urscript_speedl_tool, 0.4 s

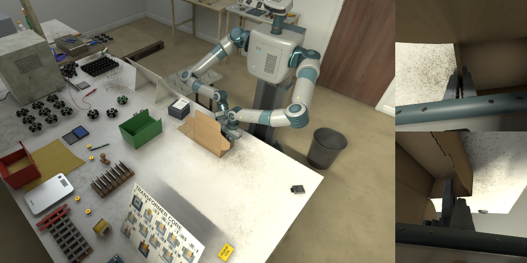R 203 1130 1087, 27 65 -71, 93 -1 36, 0. L 176 1199 1048, -12 98 -13, -74 0 67, 8. Base. Camera 2015, 0 71 71, 100 1 0

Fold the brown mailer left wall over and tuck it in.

speedl(in_tool([0.037, 0.000, 0.029, 0.00, 0.00, 0.00]), a=5) # right
rq_move(255) # right
speedl(in_tool([-0.005, 0.000, 0.006, 0.00, 0.00, 0.00]), a=5) # left
rq_move(240) # left
set_base([0.000, 0.000, 0.000])
